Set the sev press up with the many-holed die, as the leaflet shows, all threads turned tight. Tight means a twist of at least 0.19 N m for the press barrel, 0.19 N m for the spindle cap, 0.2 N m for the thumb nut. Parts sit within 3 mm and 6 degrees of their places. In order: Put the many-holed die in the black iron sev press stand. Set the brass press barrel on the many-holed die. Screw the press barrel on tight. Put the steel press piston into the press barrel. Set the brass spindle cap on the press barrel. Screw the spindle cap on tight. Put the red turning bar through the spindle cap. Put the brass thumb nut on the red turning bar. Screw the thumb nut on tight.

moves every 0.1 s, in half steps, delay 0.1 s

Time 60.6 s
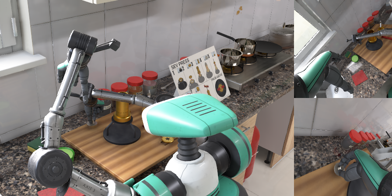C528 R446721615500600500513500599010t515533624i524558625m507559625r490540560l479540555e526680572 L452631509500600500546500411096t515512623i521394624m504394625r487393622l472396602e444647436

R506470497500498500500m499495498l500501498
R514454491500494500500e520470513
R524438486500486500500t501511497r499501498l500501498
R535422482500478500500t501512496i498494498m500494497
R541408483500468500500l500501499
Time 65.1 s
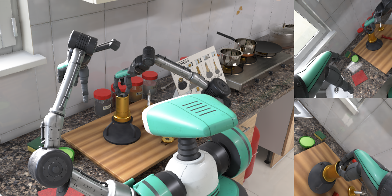C528 R482678598497600503412496548009t515534624i523557625m506559625r490543556l478542551e579671593 L452631509500600500546500411096t515512623i521394624m504394625r487393622l472396602e444647436

Rt500505498i500498499m500498499
Rt500499500i500501500m500501500
hold
Rt500498500i500502500m500502500
Rt500498500i500502500m500503500
Rt500498500
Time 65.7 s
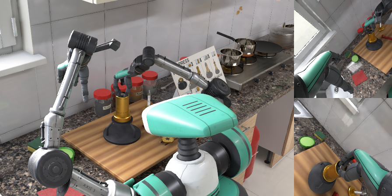C528 R482678598498600503412496548012t515533624i524559625m506559625r490543556l478542551e579671593 L452631509500600500546500411096t515512623i521394624m504394625r487393622l472396602e444647436

hold
Rt500497500m500504501
R500494500
R500486500t500496501m500505502
R500474500
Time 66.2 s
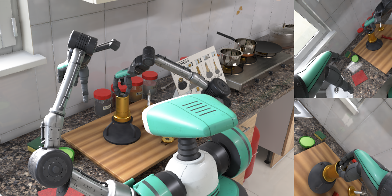C528 R482678598498600503412496548014t515532624i524561625m506561624r490543556l478542551e579671593 L452631509500600500546500411096t515512623i521394624m504394625r487393622l472396602e444647436

R501462498t500498501i500501500m500499500r500499501l500500501
R501462498t500501500i500502500r500498504l500498504
R500468500t500502500l500499503
R500482500r500498506l500499504
R500492500r500500504
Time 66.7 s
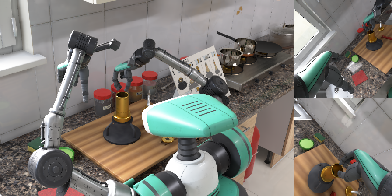C528 R482670598498600503412496548018t515530625i524562625m506563625r490541559l478540554e576667592 L452631509500600500546500411096t515512623i521394624m504394625r487393622l472396602e444647436

Rr500500504l501498504
Rr500500503
Rl501499503
R500502500r500500502e505494498 L501498498
Rr500500501e508492498 L501494498e496498507
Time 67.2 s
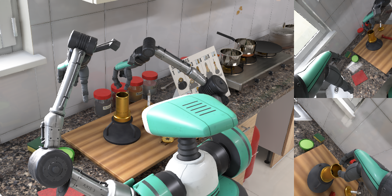C528 R482669598498600503412496548017t515531625i524563625m506562625r490541565l479539558e576667592 L452631509500600500546500411096t515512623i521394624m504394625r487393622l472396602e444647436

Re505490498 L503488499e492498514
Re505490498 L503484499e494494515
R500502500e508488498 L501480498e497488510
Re511484497 L501476498e498482508
Re514480496 L501472498e498478508
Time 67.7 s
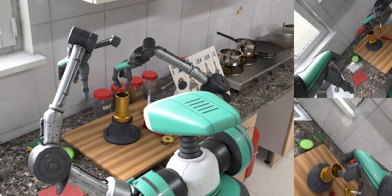C528 R482669598498600503412496548017t515531625i524563625m506562625r490541566l479539559e578664592 L452627509500600500546500411096t515512623i521394624m504394625r487393622l472396602e443645438

Re514478496 L503470499e501476507
Re514478496 L501466498e502472505
Re515474494 L500462500e503468504
Re515470494 L500460500e504464500
Re515470494 L500462500e505462498
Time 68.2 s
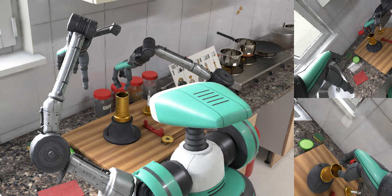C528 R482669598498600503412496548017t515531625i524563625m506562625r490541566l479539559e581658590 L453618508500600500546500411096t515512623i521394624m504394625r487393622l472396602e444637440

Re515470494 L500458500e505460498
Re515468494 L500456500502500501500e507458499
Re513470493 L500456500e506460501
Re512472495 L499456502e508458502
Re510470494 L499456502e508456502
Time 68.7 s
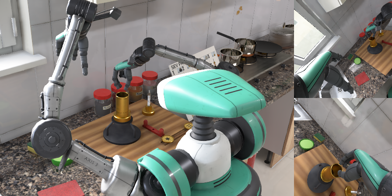C528 R482669598498600503412497548017t515531625i524563625m506562625r490541566l479539559e585650588 L453607508500600501546501411096t515512623i521394624m504394625r487393622l472396602e446627440

Re510470494 L500458500e506458501
R501500498502500501500e510468494 L500458500e506458501
Re509470496 L500460500e506460501
Re507474495 L500462500e506462501
Re506474497 L499464502e504464500
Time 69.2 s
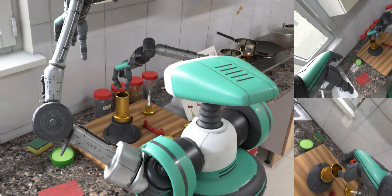C528 R482669598498600504412496548017t515531625i524563625m506562625r490541566l479539559e587641587 L453595509500600501546501411096t515512623i521394624m504394625r487393622l472396602e447615440

R502498501e505472496 L499466502e503464499
Re505472496 L500470500e502466496
Re504478497 L498474499498500499500e501472498
L498478499e502478501
L499482502e504480502
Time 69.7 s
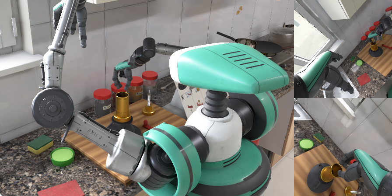C528 R482669598497600503412496548017t515531625i524563625m506562625r490541566l479539559e589634586 L452586509500600500546500411096t515512623i521394624m504394625r487393622l472396602e448606440

R500500500 L499486502e502488501
L500490500e502492501
L500494500
hold
hold
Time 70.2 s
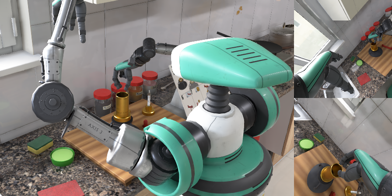C528 R482669598497600503412496548017t515531625i524563625m506562625r490541566l479539559e589633586 L452584509501600500546500411096t515512623i521394624m504394625r487393622l472396602e449603440

hold
R501498503m500501500
R510502515497502501500t500494500i500506500m500506500
R520508531495504502500t500489500i500512500m500512500
R531506556491508504500t500484500i500516500m500516500
R541506579485510506500t500482500i500518500m500518500e537504499
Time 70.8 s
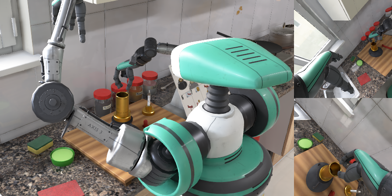C528 R484670601497600502413496549027t515526625i524568625m506568625r490541566l479539559e591633586 L452583509501600500546500411096t515512623i521394624m504394625r487393622l472396602e449603440

R549522595483508507500t500481500i500518500m500518500
R552544601484504509500t500484500i500516500m500516500
R552568597485502508500
R551576591487504507500
R549584586487504507500i500501500
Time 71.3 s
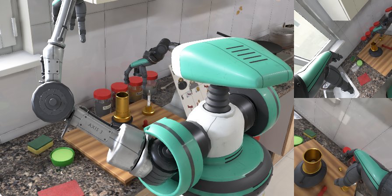C528 R497679625490599488416499555077t515501625i524593625m506593625r490541566l479539559e600639585 L452583509501600500546500411096t515512623i521394624m504394625r487393622l472396602e449603440

R551586582489506508500
R553588579490508506500
R553586574490510506500
R547578564493510505500
R542568552494512503500
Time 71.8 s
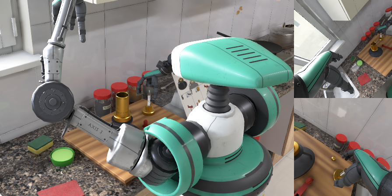C528 R510702646483596477420500560080t515500625i524594625m506595625r490541566l479539559e598649585 L452583509501600500546500411096t515512623i521394624m504394625r487393622l472396602e449603440

R529550534496510503500e483518498
R516534517499506502500e486510501
R507516508
R502506501
R500500500500500500500
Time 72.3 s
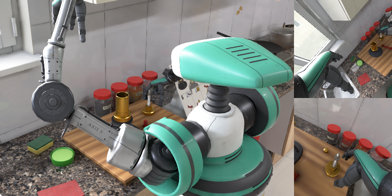C528 R517715655479595475424500565080t515500625i524594625m506595625r490541566l479539559e593655584 L452583509501600500546500411096t515512623i521394624m504394625r487393622l472396602e449603440

hold
hold
R496498495
R491498488
R483498482
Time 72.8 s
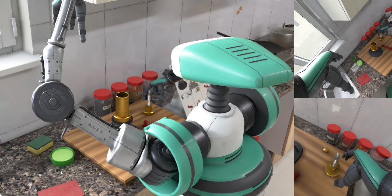C528 R517715654479595475424500565080t515500625i524594625m506595625r490541566l479539559e593655584 L452583509501600500546500411096t515512623i521394624m504394625r487393622l472396602e449603440

R478502477
R479514480
R488530484
R493534492
R497532496
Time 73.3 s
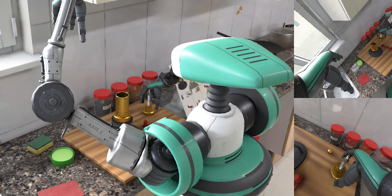C528 R512718649479595475424500565080t515500625i524594625m506595625r490541566l479539559e594656584 L452583509501600500546500411096t515512623i521394624m504394625r487393622l472396602e449603440

R500524500
R502516501
R500508500
hold
hold
